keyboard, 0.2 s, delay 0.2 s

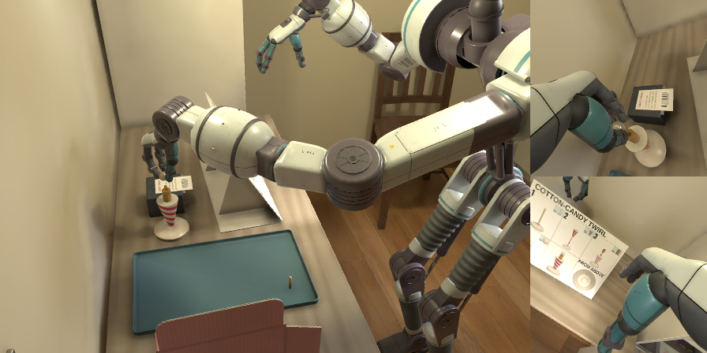R 57 654 1612, 0 100 0, -96 0 -29, 119, tips 21 -14 152, 30 130 154, 6 130 155. L -283 768 1127, 0 100 1, 73 0 -68, 15, tips 21 -38 153, 34 -70 154, 8 -76 154. Base. Camera 1759, 0 57 82, 100 0 0

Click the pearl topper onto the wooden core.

L> d1 f7 s1 x14
